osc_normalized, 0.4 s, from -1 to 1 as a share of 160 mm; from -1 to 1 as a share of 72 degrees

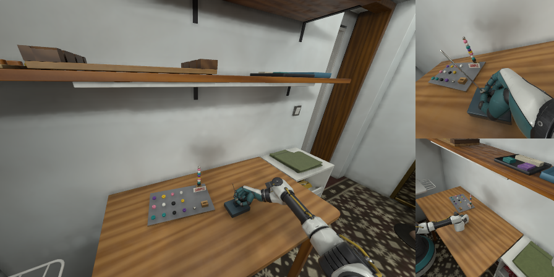R 508 -440 47, 12 82 -56, 99 -11 5, 0, tips 19 37 106, 19 53 107, 7 44 67, -10 42 59, -21 41 54. Base. Camera 103 -49 628, 80 -44 -40, -47 -88 3

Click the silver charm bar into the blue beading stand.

[-0.005, -0.021, -0.008, 0.000, 0.000, 0.000, 1.00, 0.003, 0.019, -0.012, 0.009, -0.017, -0.012, 0.000, 0.001, -0.021, 0.001, 0.006, -0.013, 0.000, 0.005, -0.017, 0.000, 0.000, 0.000]
